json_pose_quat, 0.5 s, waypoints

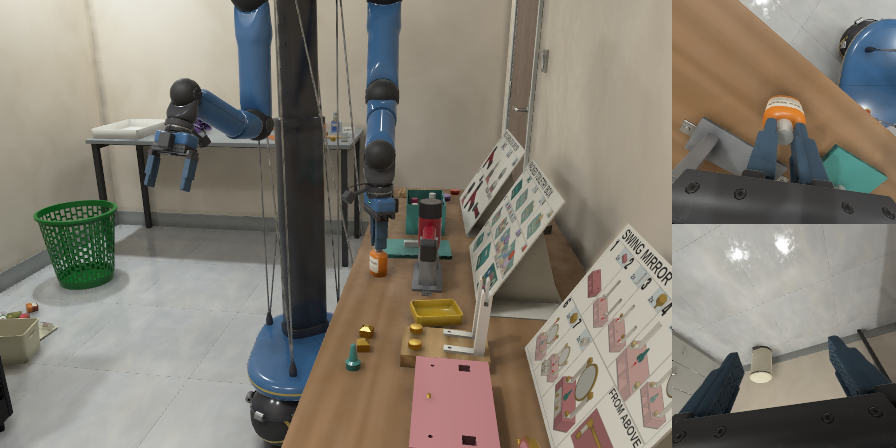R 325 -527 1011, 27 -34 -90, 76 65 -2, 94. L 527 -60 846, 0 0 -100, -99 17 0, 19. Base. Camera 1675 -742 1336, -85 42 -31, 44 90 -1
{"right": {"position": [0.325, -0.527, 1.011], "rotation": [0.198, 0.404, 0.888, -0.101], "gripper": 0.094}, "left": {"position": [0.527, -0.060, 0.846], "rotation": [0.000, -0.646, 0.763, 0.001], "gripper": 0.019}, "base": [0.000, 0.000, 0.000]}

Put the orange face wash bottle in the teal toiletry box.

{"left": {"position": [0.510, -0.032, 0.901], "rotation": [0.011, -0.605, 0.796, -0.020], "gripper": 0.001}, "base": [0.000, 0.000, -0.001]}
